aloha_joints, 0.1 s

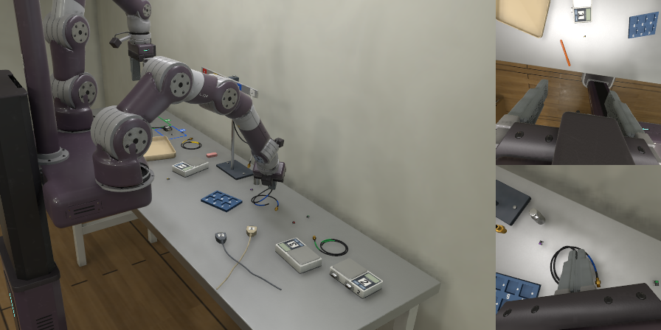R joints -11 51 49 45 85 18 70, 614 -16 71, 46 39 -80, 66 -75 1, 1. L joints 27 1 3 122 0 54 -27, 315 321 375, 0 0 -100, 0 -100 0, 94. Torso joints 842. Base. Camera -267 -1168 819, 51 75 -43, 84 -55 3
[0.479, 0.011, 0.053, 2.136, 0.000, 0.943, -0.480, 1.00, -0.186, 0.898, 0.847, 0.787, 1.479, 0.307, 1.224, 0.01, 0.842, 0.000, 0.000, 0.000]

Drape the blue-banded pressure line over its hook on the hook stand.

[0.479, 0.011, 0.053, 2.136, 0.001, 0.942, -0.479, 1.00, -0.172, 0.743, 0.802, 0.965, 1.374, 0.329, 1.274, 0.00, 0.842, 0.000, 0.000, 0.000]
